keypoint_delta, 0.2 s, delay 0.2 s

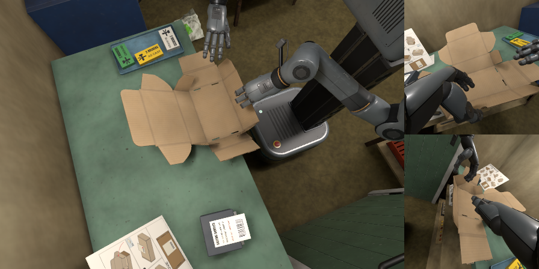R 53 766 611, -3 99 -14, -15 -14 -98, 28, tips 58 103 74, 33 143 96, 6 153 101, -22 144 97. L 155 735 384, -7 95 30, 88 -9 47, 57, tips 17 -11 124, 27 -82 125, 6 -85 125, -16 -83 121. Base. Camera 1657, -1 96 29, 100 1 0

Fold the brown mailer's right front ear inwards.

R500500500t500500500i500500500m500500501r500500500 L506537503487498504500498499t500499500i500501500m500502500r500500500 B500500500
